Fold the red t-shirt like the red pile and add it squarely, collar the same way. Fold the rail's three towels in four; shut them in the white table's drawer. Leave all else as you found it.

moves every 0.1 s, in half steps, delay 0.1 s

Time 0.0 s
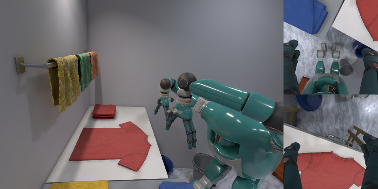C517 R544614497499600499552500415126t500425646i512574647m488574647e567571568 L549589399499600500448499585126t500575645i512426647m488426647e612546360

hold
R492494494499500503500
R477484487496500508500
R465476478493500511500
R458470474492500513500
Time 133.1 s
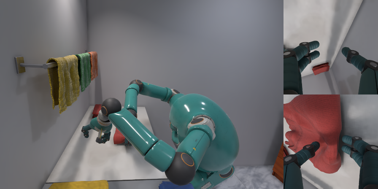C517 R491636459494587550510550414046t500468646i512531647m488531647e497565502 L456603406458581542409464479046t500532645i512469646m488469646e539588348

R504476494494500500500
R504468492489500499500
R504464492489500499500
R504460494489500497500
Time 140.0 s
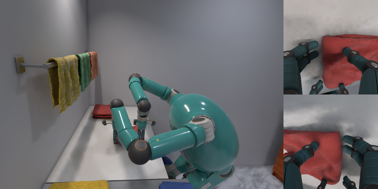C517 R508635463493597523511524404049t500466645i512533646m488533647e495558519 L475635459500597524489476596049t500533645i512467646m488467646e509600381

R499520498 L503520501
R498518501 L501518502
R498516501 L500516500
L500510500
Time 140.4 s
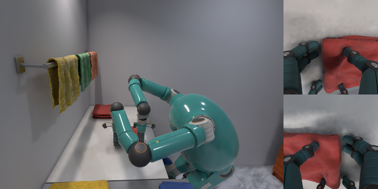C517 R507639463493597523511524403049t500466645i512532646m488533647e494559518 L475639459500597524489476596049t500533645i512467646m488467646e509603381

L500504500499500498500
R499508503i500502501 Li500499501
Rm500502500
Ri500503502
Rm500503501
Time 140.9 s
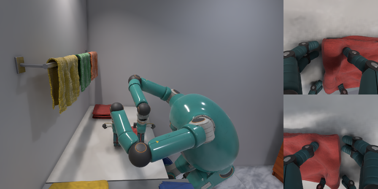C517 R507639462493597522511523403048t500466645i512531646m488532646e494560518 L475640459500597524489476597049t500533645i512468646m488467646e509603381

Rt500502500i500500502m500499501 Lt500498500i500501501m500502500
R497506505t500505500i500496501m500496500 L499504503t500496500i500504500m500505500
R498508507m500495500 L499504504t500496500
R499508509t500505500i500495500m500495500 L498504507t500496500i500505500m500505500
R499506511t500505500i500496500m500495500 L498502507t500496500i500504500m500504500
R499506511t500505500i500496501m500495500 L500502506t500496500i500504500m500504500
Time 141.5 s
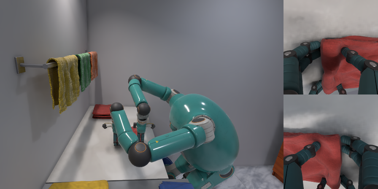C517 R507639463494597522511523403040t500471646i512527646m488527647e494560519 L475640459500597524489476597041t500530645i512471646m488472646e509603382

R499504509t500505500i500496501m500495500 L500502506t500496500i500504500m500504500
R498504507t500505500i500497501m500495500 L500502506t500496500m500504500
R499504509t500505500i500496500m500495500 L498500507t500496500i500504500m500504500
R499504509t500505500i500496500m500495500 Lt500496500m500504500
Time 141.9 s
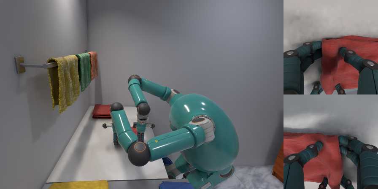C517 R507640464493597523511523403029t500476646i512522646m488522646e494560520 L475640461500597524489476596032t500525645i512476646m488476646e508604383

R498502507t500505500i500496500m500495500 L499500504t500496500i500504500m500504500
R500502506t500505500i500496501m500495500 L499500504t500496500m500504500
R500502506t500506500i500496501m500495500 L500500506t500496500i500504500m500504500
R500502506t500506500i500496500m500495500 L500502506t500496500m500505500
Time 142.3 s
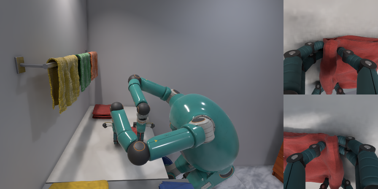C517 R507640466493597523511524403019t500481646i512518646m488517647e493560521 L474640462500597524489476596024t500521645i512479646m488480646e508604384

R498502507t500506500i500495500m500494500 L497502505t500495500i500504500m500505500
R498502507t500507499i500494499m500494499 L497500505t500495500i500504500m500505500
R500502506t500502499i500494500m500493499 L500500506t500495500i500504500m500505500
Ri500494500m500493499 Lt500494500i500504501m500506500
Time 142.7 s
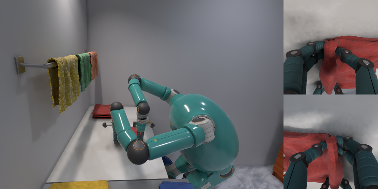C517 R507640467493597523511524403012t500485647i512514647m488514647e493560522 L474640463500597524489476596017t500517646i512482646m488484647e507603385

Ri500494499m500493499 Li500504500m500506499
R501502502i500493499m500493499 L500502500t500494499i500505500m500507499
Ri500493499m500493499 Lt500498499i500506499m500508499
Ri500493499m500492499 Li500506499
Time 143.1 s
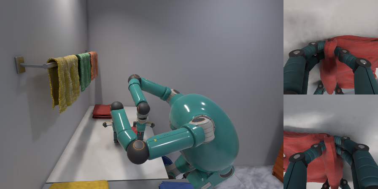C517 R507640467493597523511524403010t500483646i512510647m488510648e493560522 L474640463500597524489476596011t500514646i512485647m488487648e507603385

Rt500503499i500493499m500492499 Li500507499m500508498
Rt500503499i500492499m500492499 Lm500509498
Rt500511496i500491496m500491496 Lt500497499i500506499
Rt500523490i500484491m500483491 Lt500497499i500507499m500503498
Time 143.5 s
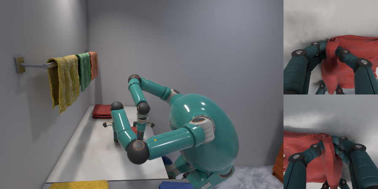C517 R507640467493597523511524403008t500482647i512507648m488507649e493560522 L474640463500597524489476596010t500516647i512489647m488490648e507604385

Rt500532483i500477486m500476485
Rt500532483 Lt500497499i500507499
Rm500477487 Li500508499m500503499
Li500508499m500502499
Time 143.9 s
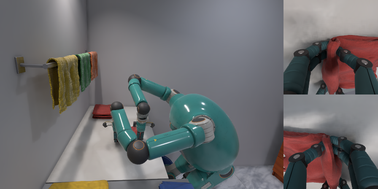C517 R507640468493597523511524404003t500484646i512505647m488504647e493560522 L474640463500597524489476596009t500517647i512491648m488490648e507604385

R500502500 Lt500492497i500506497m500506498
Lt500480492i500514493m500514494
Lt500471485i500521487m500522489
Lt500469483i500524487m500524488
Lm500523488
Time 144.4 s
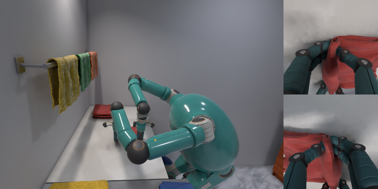C517 R507640468493597523511524404003t500484646i512505647m488504647e493560522 L474640463500597524489476596006t500515646i512494647m488492647e507604385

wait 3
R499492503503498501500 L499492503503500501500
R500480506 L497480505505500503500
R501474508503500501500 L498474507505500503500
R501474508505500503500 L498474507505500503500
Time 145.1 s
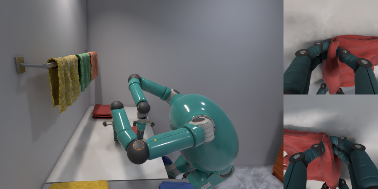C517 R507638468492597525511525404003t500484646i512505647m488504647e494559523 L474638464499597526489474596005t500515646i512494647m488493647e507603385

R499474509506500504500 L496472508505498503500
R500472506505500503500 L496472506505498503500
R499470509507500502500e511476501 L496472506507500502500
R497468509507500502500 L496470506507500502500
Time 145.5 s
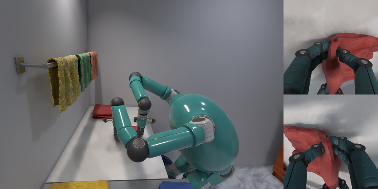C517 R507632470490596528511529405003t500484646i512505647m488504647e495555523 L473632466497596530489470595005t500515646i512494647m488493647e507601385

R497468509506498504500 L496466506507500502500
R496466508506498504500 L496464508508498504500
R495462510506498506500 L496462508508498506500
R495458510507496508500 L494458506509496508500
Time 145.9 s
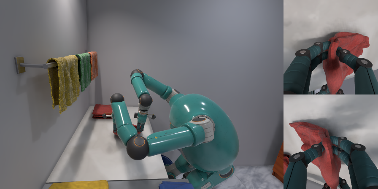C517 R506625472487594532511534406003t500484646i512505647m488504647e497550524 L473625467495594535489465593005t500515646i512494647m488493647e507598385

R494456513508496510500 L492454507509496510500
R492454513506496511500 L492452509509496510500
R492452513506496511500e520468508 L492452509509496510500
R492452513508496510500e523466505 L492452507509496510500
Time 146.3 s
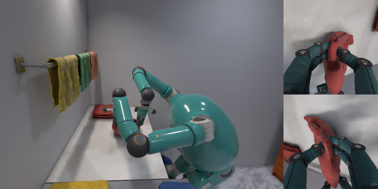C517 R504615475480591536511539408003t500484646i512505647m488504647e500545525 L471614469488591541489458590005t500515646i512494647m488493646e507595385

R494452513508496510500 L491450505511496509500
R494454513508496512500 L492454503511496509500
R493458511508494512500 L491460499509494510500
R494462508508492510500 L492464496509490510500i500523487
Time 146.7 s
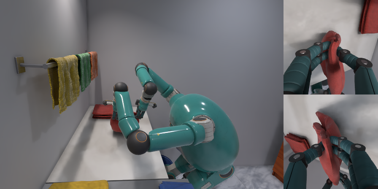C517 R502604478471587540510544411003t500484646i512504647m488504647e505538526 L469604470481586547490450586005t500515646i512494647m488493646e507591384

R494466506506486506500 L492466496509486508500m500521489
R491468505508482504500 L492468494508482506500
R489470504508480504500 L491470490508480504500
R487470500506480504500 L489472487506480504500
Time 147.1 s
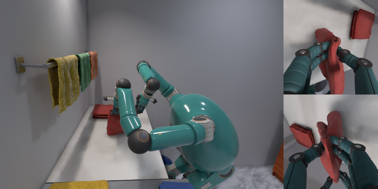C517 R500596480463583541516549415003t500484646i512504647m488504647e507535528 L467596469471582550484444582004t500515646i512494647m488493646e508589382

R485472499506482504500t500530484 L489472487506482504500
R483474499506482504500 L489472487506482504500
R482476497508482504500e508490506 L487476485505482503500
R482476496508482504500 L488480483505482503500
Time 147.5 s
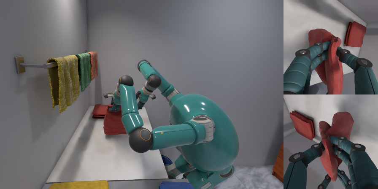C517 R497590480454580538527554420003t500485646i512504647m488504647e508534530 L465589466461578549474440576004t500515646i512494647m488493646e509586380

R481480494506484504500 L487480481506484504500
R483482493506484504500 L487482481506484504500
R483484493506486504500 L487484481505484503500
R481484494503486503500 L487486481505486503500
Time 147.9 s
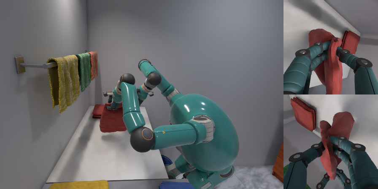C517 R493586478447577536535558427003t500485646i512504647m488504647e510532530 L462585462453575546467436570004t500515646i512494647m488493646e510584378

R481486494503486503500 L488488483505486503500
R483490493505486503500 L490492482503488503500
R484492490505488503500 L489492480503488503500e510490486
R484492490503490503500 L490492482505488503500
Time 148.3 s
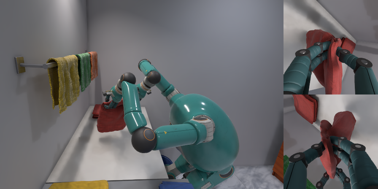C517 R488582477442575533541561433002t500485646i512504647m488504647e509533531 L459582458447573544461434564004t500515646i512494647m488493646e512583376

R485494492503490503500 L492494482505488503500
R485496494503488501500 L492498482503490503500
R485494492503490501500 L490496482503490501500
R487496492503492503500 L491496484503490501500
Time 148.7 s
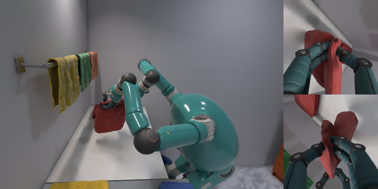C517 R485581475438573529545564438002t500485646i512504647m488504647e509533531 L457581454442570541458431558004t500515646i512494647m488493646e514582373

R492498494503494501500 L494498489
hold
hold
hold
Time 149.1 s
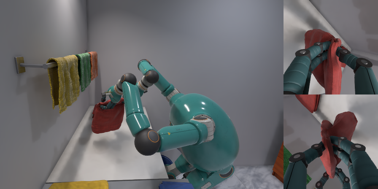C517 R483580474436572528547565441002t500485646i512504647m488504647e509533531 L456580452440569539455430556004t500515646i512494647m488493646e515582372

hold
hold
hold
hold
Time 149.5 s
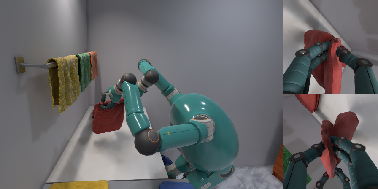C517 R483580474436572528547565441002t500485646i512504647m488504647e509533531 L456580452440570539455430556004t500515646i512494647m488493646e515582372

hold
hold
hold
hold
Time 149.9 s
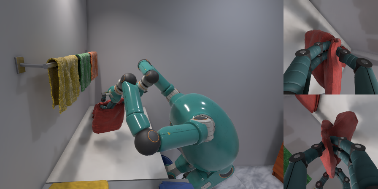C517 R483580474436572528547565441002t500485646i512504647m488504647e509533531 L456580452440570540455430556004t500515646i512494647m488493646e514582372

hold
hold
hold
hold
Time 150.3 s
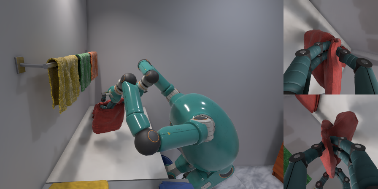C517 R483580474436572528547565441002t500485646i512504647m488504647e509533531 L456580452440570540455430556004t500515646i512494647m488493646e514582372

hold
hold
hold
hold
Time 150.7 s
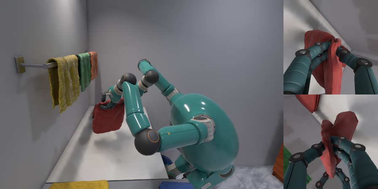C517 R483580474436572528547565441002t500485646i512504647m488504647e509533531 L456580452440570540455430556004t500515646i512494647m488493646e514582372

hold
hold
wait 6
R489500518 L487500517
R478500537 L476500535
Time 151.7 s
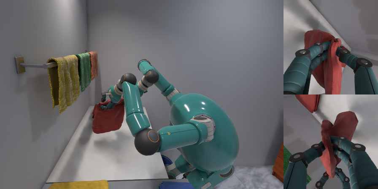C517 R483580474436572528547565441002t500485646i512504647m488504647e509533531 L455580452440569539455430556004t500515646i512494647m488493646e514582372

R472502543 L472502543
R471502541 L471500541
R475500538 L472502537
R477500537e504506539 L474502536
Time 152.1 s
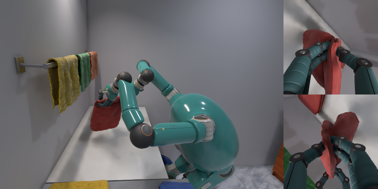C517 R476581483436572528547565441002t500485646i512504647m488504647e507535540 L449581461440570539455430556004t500515646i512494647m488493646e510581380

R477502537e506506536 L477504537
R477502537e502508533 L477502537
R478504535502500499500 L476502535503500501500
R478506535 L477506533
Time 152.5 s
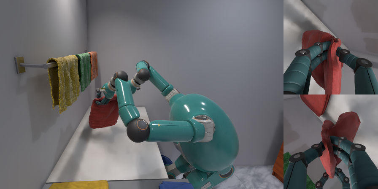C517 R471581491436572528547565441002t500485646i512504647m488504647e508537548 L444581469440570540455430556004t500515646i512494647m488493646e506581388

R477506533 L477506531
R479506532 L479506532
R481508532 L481506532500500500500
R482508529 L480508528
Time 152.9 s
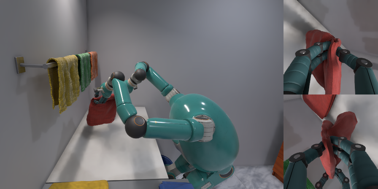C517 R466583499437572529547565441002t500485646i512504647m488504647e507539555 L439583477440569540456430555004t500515646i512494647m488493646e503580395

R483508527500502500500 L481510525
R485510524 L483510525502500499500
R486512521 L486510521
R489512518 L489512518
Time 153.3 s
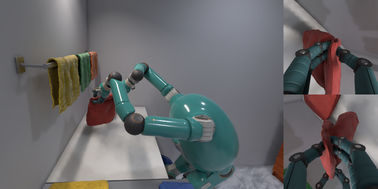C517 R462585504437572529547565441002t500485646i512504647m488504647e507542561 L435585482441569541455430555004t500515646i512494647m488493646e502581401

R490514516502500499500 L490514514
R493516511 L491516511500502500500
R496518508 L494518508
R499520503 L499522503502500499500
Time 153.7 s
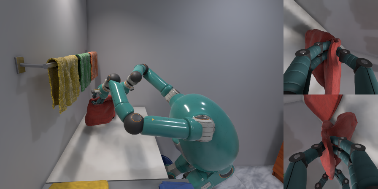C517 R460588507437572530547566441002t500485646i512504647m488504647e507544563 L433588485441570541456430556004t500515646i512494647m488493646e501582404

R505528496e496502495 L504532494
R511540488 L508542487
R515546480 L513544481
R516548478 L516546478499502498500
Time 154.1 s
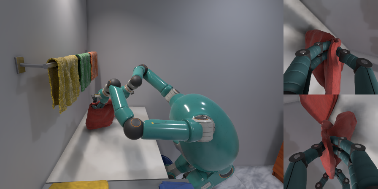C517 R462596506437572530547566441002t500485646i512504647m488504647e506546563 L434596484441569542456429555004t500515646i512494647m488493646e501586401

R517542475499502498500 L517544475499502496500
R521538474499504496500 L520540472501502496500
R522534472500504494500 L522536470500504494500
R523534469500502494500 L523534469500504494500
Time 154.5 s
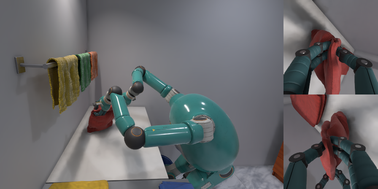C517 R466605500439573531547565440002t500485646i512504647m488504647e502548557 L439605478444571543455430556004t500515646i512494647m488493646e503593394

R525534468498502494500e487504462 L523534469500504494500
R525532468499502496500e489502461 L523532469500504494500
R525530468499502496500 L523530469498504494500
R523532469498504494500 L523532469498504494500
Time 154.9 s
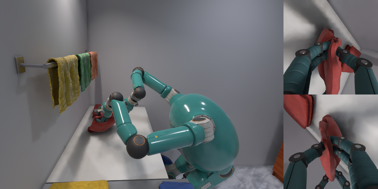C517 R471612493442575532549563439002t500485646i512505647m488504647e499549548 L444612472448573544454433558004t500515646i512494647m488493646e506597385

R522530472498504494500 L523532469498502494500
R524530471498502494500 L522530470497502492500
R524528471498500494500 L522528472497502492500
R522528472498502494500 L522528472498502494500
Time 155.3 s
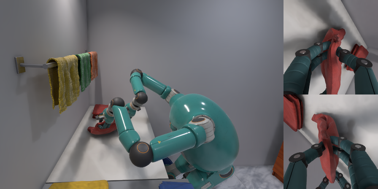C517 R477619487447578532550560437002t500485646i512505647m488504647e496552540 L449619465453576544452436560004t500515646i512494647m488493646e510601379

R520526472498502494500 L520526472498504494500
R520524472498502494500 L520524472498504494500
R521522474498502494500 L520522472498502494500
R521522474498502494500 L520522472498502494500
